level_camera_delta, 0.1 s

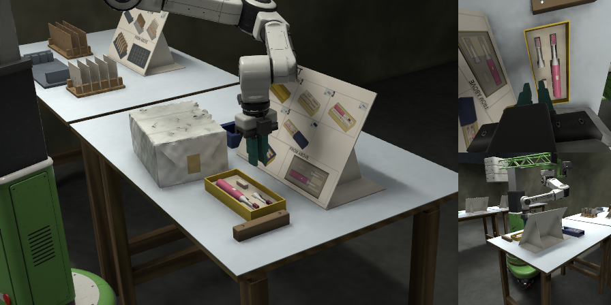R 33 677 1513, 0 100 0, -86 0 -52, 17. Base. Camera 781, -2 40 92, 100 6 0

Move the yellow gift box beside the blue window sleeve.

R498497509500500500500 B500500500
